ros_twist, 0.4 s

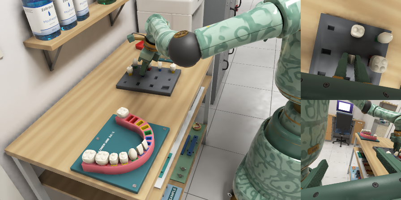R 305 -84 136, -18 98 -10, 89 20 41, 110. L 593 317 47, 33 12 -94, 36 -93 0, 16. Camera -36 970 589, 54 -58 -61, -77 -64 -7

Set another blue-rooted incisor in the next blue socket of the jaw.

right_twist: {linear: {x: 0.000, y: 0.000, z: 0.000}, angular: {x: 0.00, y: 0.00, z: 0.00}}
right_gripper: {position: 0.110}
left_twist: {linear: {x: 0.000, y: 0.001, z: 0.053}, angular: {x: 0.00, y: 0.00, z: 0.00}}
left_gripper: {position: 0.000}
